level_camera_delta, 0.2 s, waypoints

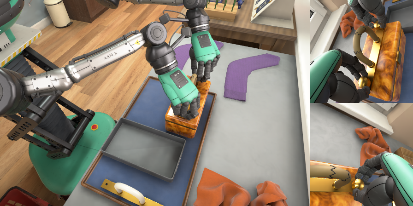R 69 422 318, 1 100 0, 67 0 -74, 18, tips 15 32 124, 24 64 125, 6 64 125, -10 40 64, -21 39 58. L 128 423 461, 1 100 0, -29 0 96, 17, tips 14 -31 124, 23 -62 124, 6 -64 124, -9 -40 63, -21 -39 57. Camera 1270, -2 78 63, 100 3 0

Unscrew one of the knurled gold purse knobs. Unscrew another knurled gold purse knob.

R500500499500452500485t502519494i498489497m500490496r500500497l501501497 L499500499500469500485t503481494i499508498m500509497r499500497l501499498
